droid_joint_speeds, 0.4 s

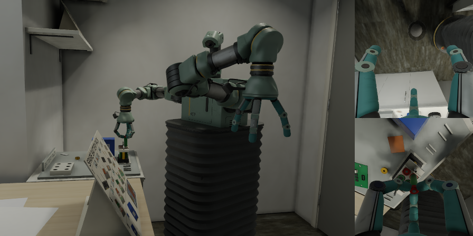R joints 99 103 -103 135 -130 109 12, 236 -457 133, -2 -1 -100, -97 25 2, 13, tips 0 -14 132, 13 7 131, -13 7 132. L joints 99 1 66 106 18 142 102, 330 500 334, 0 0 -100, 0 -100 0, 142, tips 0 82 147, 71 -41 147, -71 -41 147. Torso joints 321. Base. Camera 971 996 470, -59 -79 -13, -80 60 3

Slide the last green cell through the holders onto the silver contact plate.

[-0.06, -0.02, -0.17, -0.02, -0.03, -0.24, 0.13, 1.00, 0.000, 0.000, 0.000, 0.000, 0.000, 0.000, 0.000, 0.000, 0.000, 0.00, 0.00, 0.00, 0.00, 0.00, 0.00, 0.00, 0.00, 0.000, 0.000, 0.000, 0.000, 0.000, 0.000, 0.000, 0.000, 0.000, 0.000, 0.000, 0.000, 0.000]
